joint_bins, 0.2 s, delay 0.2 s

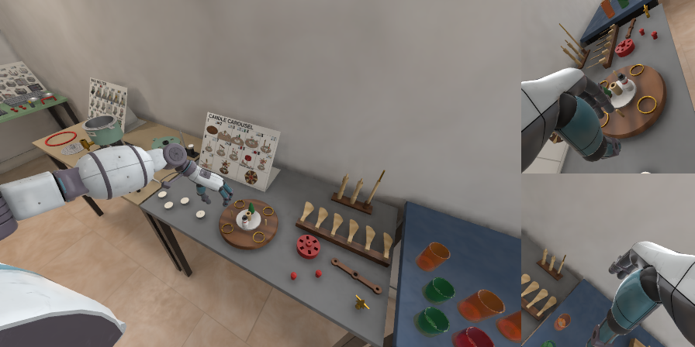R joints 1 113 15 120 91 -56 42, 560 -409 1331, 0 0 -100, 100 0 0, 119, tips 21 -14 152, 30 130 154, 6 130 155. L joints 48 66 -59 92 108 -52 -69, 597 374 890, 7 -5 -100, -27 96 -6, 49, tips 21 -23 153, 34 -93 155, 9 -93 155. Torso joints 568. Base. Head 18 42. Camera 107 26 1555, 71 23 -67, 31 -95 0

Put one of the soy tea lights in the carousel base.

128 128 128 128 128 128 128 255 128 128 128 128 128 128 128 128 128 121 129 131 119 134 126 114 106 128 128 128 128 128 128 128 128 128 128 128 128 128 128 128
